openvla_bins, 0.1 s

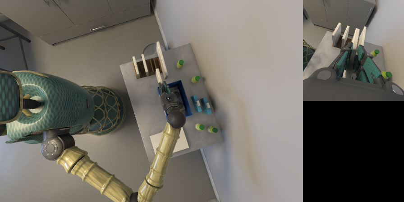R 65 -79 902, -22 -71 67, 96 -29 2, 15. Base. Camera 1154, -1 -8 -100

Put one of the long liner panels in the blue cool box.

132 143 129 128 128 128 1 128 128 128
